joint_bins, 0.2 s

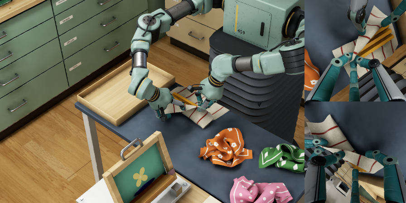R joints 90 13 -106 57 -94 125 -111, 483 -80 48, -61 12 -78, 23 -92 -32, 58, tips 0 -37 146, 32 19 147, -32 18 147. L joints 112 22 -122 121 -104 48 -6, 421 8 62, 9 -33 -94, -1 -94 33, 0, tips 0 3 146, 10 -2 150, -2 -7 147. Torso joints 299. Base. Camera 1529 852 1324, -53 -53 -66, -68 73 -5

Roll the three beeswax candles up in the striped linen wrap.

125 131 131 136 128 122 137 105 128 128 128 128 128 128 128 128 128 128 128 128 128 128 128 128 98 128 128 128 128 128 128 128 128 128 128 128 128 128
